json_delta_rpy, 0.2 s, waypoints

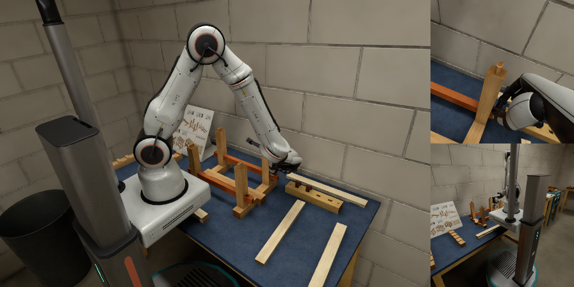R 517 -175 117, 9 29 -95, 100 -4 8, 0, tips 29 54 177, 31 78 175, 8 50 103, -13 47 96, -28 47 88. Base. Camera -316 -684 804, 61 64 -47, 68 -72 -10

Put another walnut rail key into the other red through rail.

{"arm": {"position": {"x": -0.6, "y": 0.1, "z": -0.9}, "thumb": {"thumb_x": 4.0, "thumb_y": 10.0, "thumb_z": -4.0}, "index": {"index_x": -1.0, "index_y": -4.0, "index_z": -2.0}, "middle": {"middle_x": 0.0, "middle_y": 0.1, "middle_z": 0.0}, "ring": {"ring_x": -0.5, "ring_y": 0.1, "ring_z": -1.3}, "little": {"little_x": 1.1, "little_y": 0.5, "little_z": 0.4}}, "base": {"forward": 0.0, "left": -0.2, "turn_left": 0.0}}
